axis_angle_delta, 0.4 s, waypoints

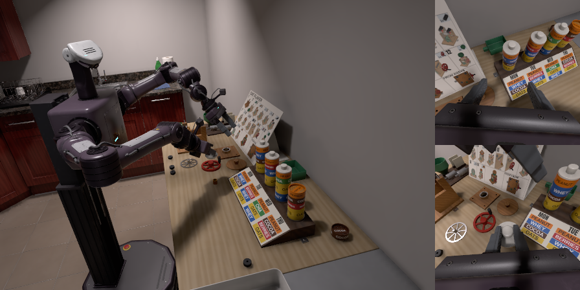R 523 -22 174, 45 62 -64, 81 -59 0, 22. L 617 41 244, 62 -18 -76, -28 -96 0, 80. Base. Camera 605 -1072 735, -4 89 -45, 100 1 -7

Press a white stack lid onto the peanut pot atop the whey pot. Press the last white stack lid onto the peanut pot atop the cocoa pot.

right position: 7.2 -6.8 2.9; rotation: -0.02 -0.01 -1.00 9.4; gripper: 1.3
left position: -1.2 0.3 -0.2; rotation: 0.25 0.96 -0.11 0.3
base: 0.0 0.0 0.0
